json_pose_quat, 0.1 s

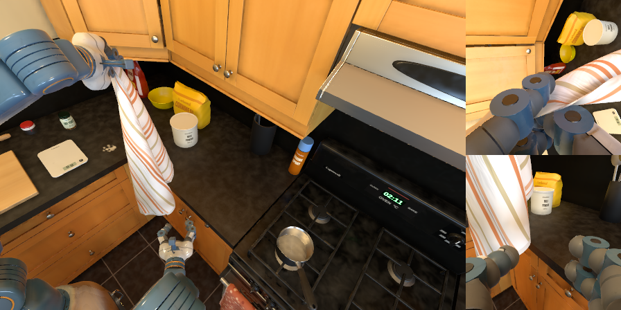R 457 35 1090, 66 74 -14, 74 -67 0, 47, tips 0 -36 116, 16 34 117, -15 34 118. L 495 257 1602, 66 62 -42, -25 -35 -90, 0, tips 0 -3 112, 24 2 114, -24 4 113. Camera 296 -293 1870, 53 41 -74, 67 -74 8
{"right": {"position": [0.457, 0.035, 1.090], "rotation": [0.268, -0.689, -0.306, -0.600], "gripper": 0.047, "thumb": [0.000, -0.036, 0.116], "index": [0.016, 0.034, 0.117], "middle": [-0.015, 0.034, 0.118]}, "left": {"position": [0.495, 0.257, 1.602], "rotation": [0.484, -0.787, 0.303, -0.235], "gripper": 0.000, "thumb": [0.000, -0.003, 0.112], "index": [0.024, 0.002, 0.114], "middle": [-0.024, 0.004, 0.113]}}

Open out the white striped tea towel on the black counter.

{"right": {"gripper": 0.048, "middle": [-0.015, 0.035, 0.118]}, "left": {"thumb": [0.000, -0.014, 0.102], "index": [0.016, 0.011, 0.108], "middle": [-0.016, 0.011, 0.108]}}
